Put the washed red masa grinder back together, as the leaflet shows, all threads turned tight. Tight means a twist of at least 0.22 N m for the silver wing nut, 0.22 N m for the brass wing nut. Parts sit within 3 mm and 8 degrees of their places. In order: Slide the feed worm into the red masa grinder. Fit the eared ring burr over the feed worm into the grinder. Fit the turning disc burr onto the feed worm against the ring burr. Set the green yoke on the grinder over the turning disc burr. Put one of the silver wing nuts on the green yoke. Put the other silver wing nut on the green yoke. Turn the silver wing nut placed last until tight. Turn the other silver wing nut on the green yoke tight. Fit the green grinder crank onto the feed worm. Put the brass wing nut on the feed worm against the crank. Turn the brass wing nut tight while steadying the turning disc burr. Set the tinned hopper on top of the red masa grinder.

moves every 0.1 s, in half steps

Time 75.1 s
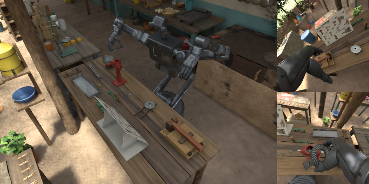C542 R433707631528591469406520473084t515498625i523596626m506597625r490543556l478541551e432694727 L561693510499600501574500568096t515512623i521394624m504394625r487393622l472396602e634685559

Rt500527501m501484500 B502455456
B502466466
B501483482
hold
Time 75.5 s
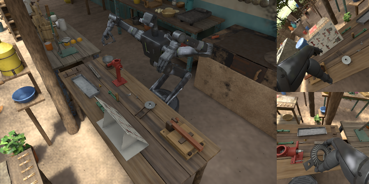C542 R417708658526590464404521483084t514498625i523596626m506597626r490543556l478541551e429693749 L531691524501600499580500560096t515512623i521394624m504394625r487393622l472396602e613685561

hold
hold
hold
hold
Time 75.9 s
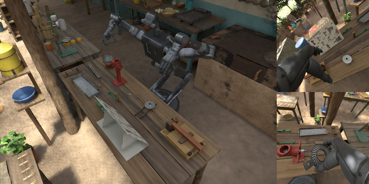C542 R420708655526590465404520483084t514498625i523596626m506597626r490543556l478541551e430693749 L534692521500600500580500560096t515512623i521394624m504394625r487393622l472396602e614685560

hold
hold
hold
hold
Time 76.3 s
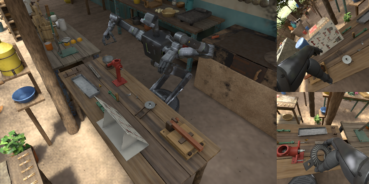C542 R419708656526590465404521483084t514498625i523596626m506597626r490543556l478541551e430694749 L534691522500600500580500560096t515512623i521394624m504394625r487393622l472396602e614685561

hold
R497504500499508492500
R495510496497518483500
R495516494498526476500
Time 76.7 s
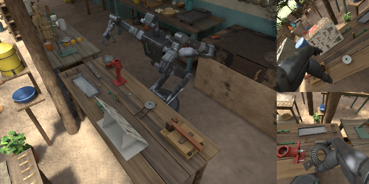C542 R419709655529588462404526488084t514498625i523596626m506597626r490543556l478541551e429694749 L534691522500600500580500560096t515512623i521394624m504394625r487393622l472396602e614685561

R493520493497532470500
R491524491495536466500
R491524491496538465500
R493524493497536463500
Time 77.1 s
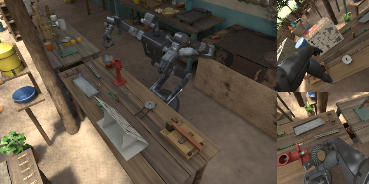C542 R418713653537580453411545508084t514498625i523596626m506597626r490543556l478541551e428694747 L534691522500600500580500560096t515512623i521394624m504394625r487393622l472396602e614685561

R493524493498534462500
R491524491498532462500
R491524491501530461500
R493526490502530460500e493500490
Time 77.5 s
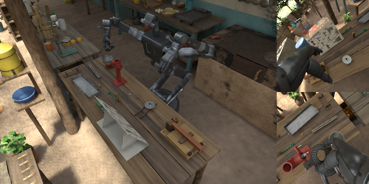C542 R417718651545568442431568527084t514498625i523597626m506597626r490543556l478541551e426695745 L534691522500600500580500560096t515512623i521394624m504394625r487393622l472396602e614685561

R494526491502528457500e494500491
R493524493502526457500
R493524493502524457500
R494524491503522455500
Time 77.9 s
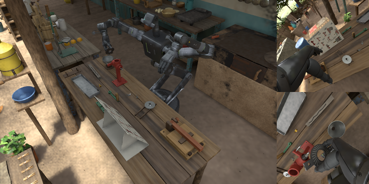C542 R415725648552552433467585541084t514498625i523597626m506597626r490543556l478541551e424697742 L534691522500600500580500560096t515512623i521394624m504394625r487393622l472396602e614685561

R494526491504522454500
R494526491506520455500
R494524491506518455500
R494524491505516452500
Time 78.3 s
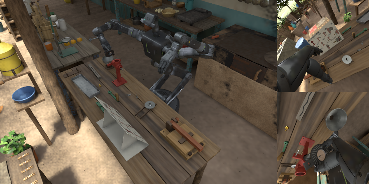C542 R414730646557536426504588547084t514498625i523597626m506597626r490543556l478541551e421700739 L534691522500600500580500560096t515512623i521394624m504394625r487393622l472396602e614685561

R494526491505514452500
R494526491505510452500
R494526491505510452500
R495526489506508450500e482520467
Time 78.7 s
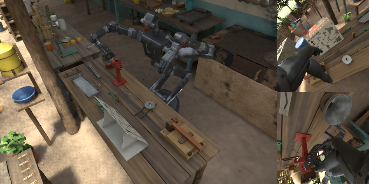C542 R413734643560521423534580549084t515498625i523597626m506597626r490543556l478541551e418704734 L534691522500600500580500560096t515512623i521394624m504394625r487393622l472396602e614685561

R497526488506506450500e483522466
R501524481507506453500e483532466
R509520477505506459500e484548471
R518512471503504475500e490542480
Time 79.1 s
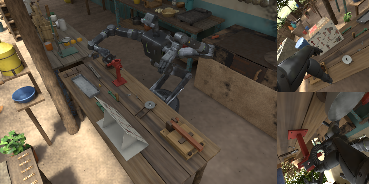C542 R413740639560502420564558550084t515498625i523597626m506597626r490543556l478541551e414711726 L534691521500600500580500560096t515512623i521394624m504394625r487393622l472396602e614685561

R522502469500502490500e493522485
R518496478500500497500t499526501i498486502
R510498493
hold
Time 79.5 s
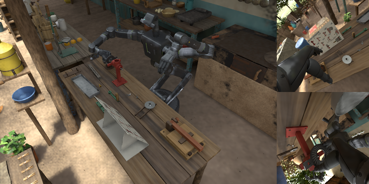C542 R417741634560500420567554550084t516498625i523597626m506597626r490543556l478541551e413714724 L534691521500600500580500560096t515512623i521394624m504394625r487393622l472396602e614685561

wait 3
Rt498526501m501484499
R500496503
R502496504
hold
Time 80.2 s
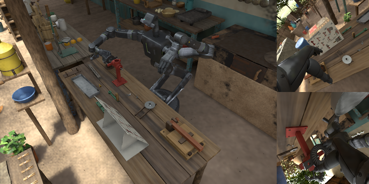C542 R417741635560500420567554550084t515498625i523597626m507597626r490543556l478541551e413714725 L534691521500600500580500560096t515512623i521394624m504394625r487393622l472396602e614685561

R502496501
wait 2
R503496500498498499500
R502498497497498498500
R502498497496498499500
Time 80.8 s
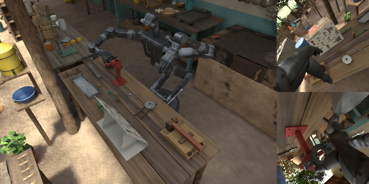C542 R417741634560499420567554550084t515498625i523597626m507597626r490543556l478541551e413714724 L534691521500600500580500560096t515512623i521394624m504394625r487393622l472396602e614685561

R502498497496498499500e498514496
R505496494496498499500
R506498492
R509496491
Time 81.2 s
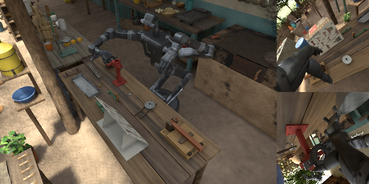C542 R417741632561496421567555549084t515498625i523597626m507597626r490543556l478541551e413716723 L533691521500600500580500560096t515512623i521394624m504394625r487393622l472396602e614685561

R509496491t497525501i499486502
R506496495
hold
hold
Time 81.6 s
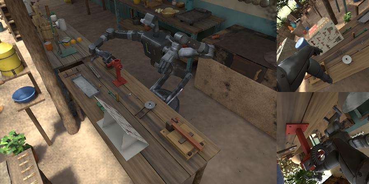C542 R419740631561496421567555549084t514498625i524596627m507597626r490543556l478541551e413716722 L534691521500600500580500560096t515512623i521394624m504394625r487393622l472396602e614685561

hold
R510498490
R519498477t500526501
R525496469
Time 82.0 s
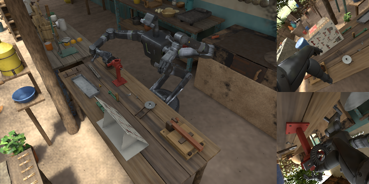C542 R420741629561496421567555549084t514498625i524596627m507597626r490543556l478541551e412716721 L534691522500600500580500560096t515512623i521394624m504394625r487393622l472396602e614685561

R525496469e496512482
R520498475e498516489
R514498483e499514492
R509496491
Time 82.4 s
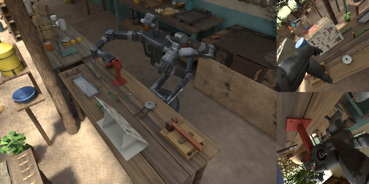C542 R424741623561496421567555549084t514498625i524596627m507597626r490543556l478541551e412719718 L534692521500600500580500560096t515512623i521394624m504394625r487393622l472396602e614685561

R504496498
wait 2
R503496500
R502498501t500519501i498490501m499488499
Rt500506501i499497501m500496500
Rt500499500i500501500m500501500
Ri500501500m501501500
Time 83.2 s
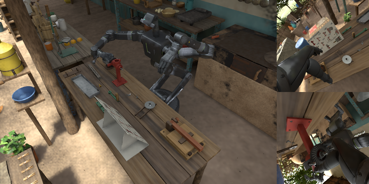C542 R425741623561496421567555549088t515495625i524599626m507598626r490543556l478541551e412719718 L534691521500600500580500560096t515512623i521394624m504394625r487393622l472396602e614685561

Rt499499500i500501500m500501500
Rt500498500i500501500m500502500
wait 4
R499498502
hold
hold
Ri500499500
hold
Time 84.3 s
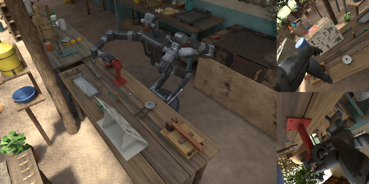C542 R425741623561496421567555549092t515494625i525601626m507600626r490543556l478541551e412719718 L534691521500600500580500560096t515512623i521394624m504394625r487393622l472396602e614685561

R500498503
R493498513i500499500
R485498524498500499500
R474500540
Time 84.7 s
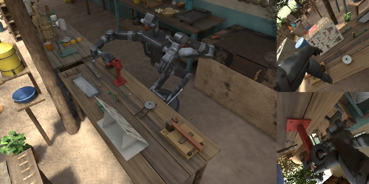C542 R423740625561496421567555549091t515494625i524599626m507600626r490543556l478541551e412719719 L534692521500600500580500560096t515512623i521394624m504394625r487393622l472396602e614685561

R464500553500500503500t500501500i499499500m499498500r500497510l501498509
R465496551503498517500t500506500i499494500m499492500
R475490538503496534500t500510500i499490500m499489500
R488486521504494550500t500510499i500491499m500489499
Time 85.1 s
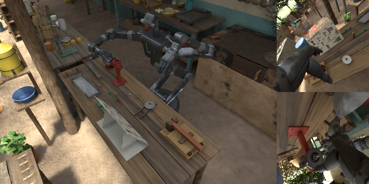C542 R416740634562504422560562550078t515500625i523593626m506593626r490540565l479539560e413717725 L533691522500600500580500560096t515512623i521394624m504394625r487393622l472396602e614685561

R497484510506492561500t500509499i500491499m500488499r500500501e507452515
R503482507508488565500t500510500i500490500m500489500
R504480505508486565500t500505500i500495500m500495500
R504478508507482562500t500504500i500495500m500497500
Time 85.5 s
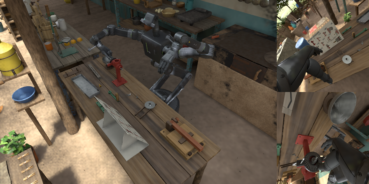C542 R416738636559535428522579556054t515511624i523581626m506580625r490540566l479539560e415708727 L534691521500600500580500560096t515512623i521394624m504394625r487393622l472396602e614685561

R503476510508480560500t500503500
R505472511509476559500t500499500i500499500m500500501
R506468512511472557500t501507500i500496500m500496500r500500499l500500499
R507466515512470555500t500502500i500499500m500499500r500501500
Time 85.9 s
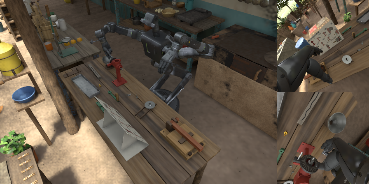C542 R416734639550563440477576561050t515513624i523579625m506579625r490540566l479539560e416700727 L534691522500600500580500560096t515512623i521394624m504394625r487393622l472396602e614685561

R506464516513468554500t500506499i500497499m500497499
R506460519515464551500t500499500i500501500m500501500r500500501e510454490
R506456522519460548500
R508452523520458547500e518446496
